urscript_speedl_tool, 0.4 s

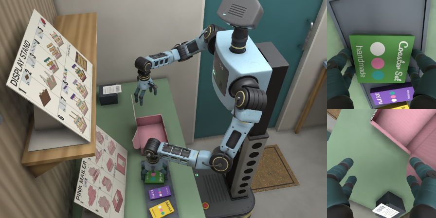R -123 1072 1181, 0 100 -1, -67 0 -74, 95, tips 19 -55 131, 19 56 131, -19 56 131, -19 -56 131. L -74 1223 768, 0 100 0, 100 0 -1, 101, tips 18 58 131, 19 -59 131, -19 -58 131, -19 58 131. Base. Camera 2068, -2 70 71, 100 2 0

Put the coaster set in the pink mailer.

speedl(in_tool([0.000, 0.000, 0.000, 0.00, 0.00, 0.00]), a=5) # right
rq_move(37) # right
set_thumb([0.000, 0.000, 0.000]) # right
set_index([0.000, 0.000, 0.000]) # right
set_middle([0.000, 0.000, 0.000]) # right
set_ring([0.000, 0.000, 0.000]) # right
speedl(in_tool([0.000, 0.000, 0.002, 0.00, 0.00, 0.00]), a=5) # left
rq_move(32) # left
set_thumb([0.000, -0.005, 0.001]) # left
set_index([0.000, -0.001, 0.001]) # left
set_middle([0.000, 0.018, 0.000]) # left
set_ring([0.000, -0.015, 0.000]) # left
set_base([0.000, 0.000, 0.000])
